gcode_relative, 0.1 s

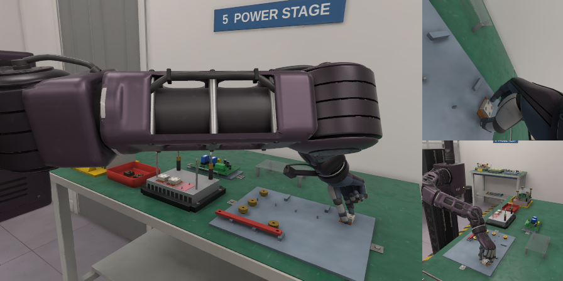R 580 -416 22, -3 -37 -93, 100 -10 0, 21, tips 12 16 105, 12 63 105, 5 36 62, -9 33 55, -18 33 50. Base. Camera -59 -476 324, 80 55 -24, 57 -82 2

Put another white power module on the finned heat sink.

G91 G1 X0.0 Y0.0 Z0.0 A0.0 B0.0 C0.0 S14.3
M100 (thumb) 0.5 1.1 -0.5
M100 (index) 0.5 -1.1 -0.5
